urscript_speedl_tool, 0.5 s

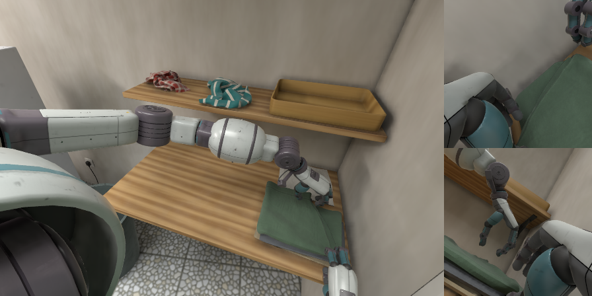R 343 650 326, 26 56 78, 19 -83 53, 37, tips 21 29 153, 30 87 155, 5 87 154. L 349 614 551, 11 96 25, -95 3 32, 45, tips 22 -26 153, 30 -92 154, 6 -91 154. Base. Camera 1504, 1 57 82, 100 -2 0

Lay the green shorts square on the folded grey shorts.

speedl(in_tool([0.000, 0.000, 0.000, 0.00, 0.00, 0.00]), a=5) # right
rq_move(175) # right
set_thumb([0.000, 0.000, 0.000]) # right
set_index([0.000, 0.000, 0.000]) # right
set_middle([0.000, 0.000, 0.000]) # right
speedl(in_tool([0.028, 0.013, -0.027, 0.01, -0.13, 0.00]), a=5) # left
rq_move(175) # left
set_thumb([-0.001, -0.006, 0.000]) # left
set_index([0.000, 0.004, 0.000]) # left
set_middle([0.000, 0.003, 0.000]) # left
set_base([0.000, 0.000, 0.000])
